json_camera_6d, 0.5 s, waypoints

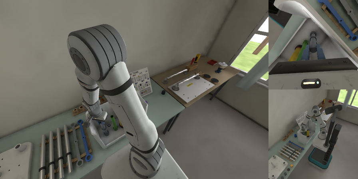R -227 230 679, 0 71 71, -98 -14 14, 21. Base. Head -32 45. Camera 848, 0 -71 -71
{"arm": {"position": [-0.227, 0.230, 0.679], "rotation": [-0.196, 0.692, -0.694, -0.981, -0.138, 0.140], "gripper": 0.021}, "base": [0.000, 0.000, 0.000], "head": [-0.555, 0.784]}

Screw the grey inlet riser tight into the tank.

{"arm": {"position": [-0.227, 0.230, 0.679], "rotation": [-0.960, 0.198, -0.198, -0.280, -0.677, 0.681], "gripper": 0.015}, "base": [0.000, 0.000, 0.000], "head": [-0.553, 0.784]}
